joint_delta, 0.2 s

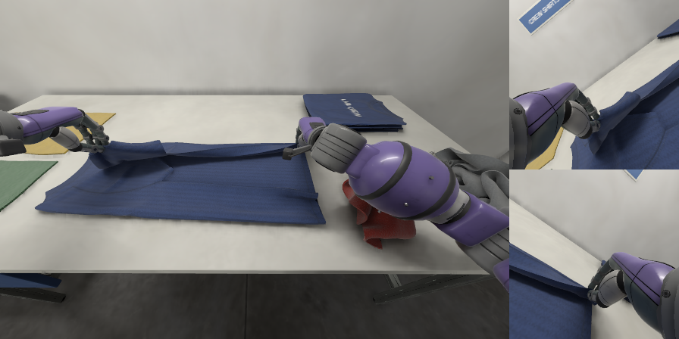R joints 87 42 -57 118 9 -78 65, 621 -139 843, 45 -2 -89, 89 -4 45, 0, tips 16 43 122, 21 57 125, 4 56 124, -13 53 122. L joints 77 97 -40 126 59 -41 46, 518 358 914, 33 -2 -95, -94 5 -33, 0, tips 16 -43 122, 21 -57 125, 4 -56 124, -12 -53 122. Torso joints 277. Base. Head 0 46. Camera 205 0 1160, 70 0 -72, 0 -100 0

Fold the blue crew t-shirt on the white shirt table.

R490504499507487504509501t500508497i500492497m500498499r500499500 L489533454524439550560500t500493497i500507498m500501500r500500500 B500500500 E499500
